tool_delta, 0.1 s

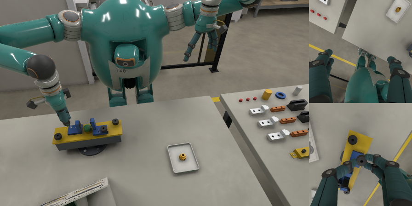R -317 559 468, 0 100 0, -54 0 84, 14, tips 0 -16 144, 12 17 146, -12 14 145. L 188 396 689, 0 100 -1, -81 -1 -59, 126, tips 0 75 145, 12 -74 147, -12 -74 147. Base. Camera 1548, 1 70 71, 100 -2 0

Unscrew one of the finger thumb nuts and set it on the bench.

R535512498499499500486t500524487i500478491m500480491 L500500500 B500500500
